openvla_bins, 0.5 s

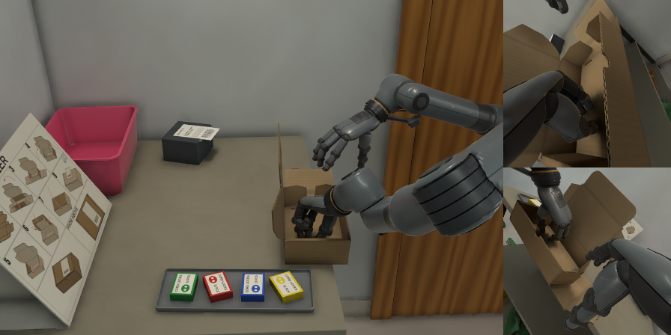R 224 -9 1400, -24 87 43, -87 0 -50, 96, tips 17 -12 122, 29 105 124, 6 106 124, -18 106 121. L 130 158 1279, -28 87 41, 42 49 -76, 19, tips 17 -29 123, 25 -63 124, 6 -64 125, -13 -40 67. Base. Camera 1577, -3 -87 -50

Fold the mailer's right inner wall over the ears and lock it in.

123 127 124 131 111 120 255 128 128 128 128 129 128 128 129 128 128 128 128 128 128 128 128 128 128 100 128 128 128 128 126 128 128 128 128 128 128 128 128 128 128
